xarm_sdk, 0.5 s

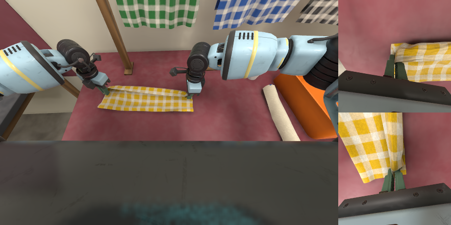R 507 -98 820, 0 0 -100, 100 2 0, 5. L 528 318 820, 0 0 -100, -34 -94 0, 4. Base. Head 0 63. Camera 182 0 1275, 45 0 -89, 0 -100 0
right.set_servo_cartesian([507.0, -98.0, 820.4, -179.7, -0.2, 90.9])
right.set_gripper_position(41)
left.set_servo_cartesian([528.5, 318.0, 819.5, 180.0, -0.2, -19.7])
left.set_gripper_position(35)
base.move(0.0, 0.0, 0.0)
head.move(0.1, 63.1)

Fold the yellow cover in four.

right.set_servo_cartesian([508.0, -99.5, 821.8, -179.7, -0.2, 90.9])
right.set_gripper_position(199)
left.set_servo_cartesian([529.5, 319.9, 820.6, 179.9, -0.2, -19.6])
left.set_gripper_position(201)
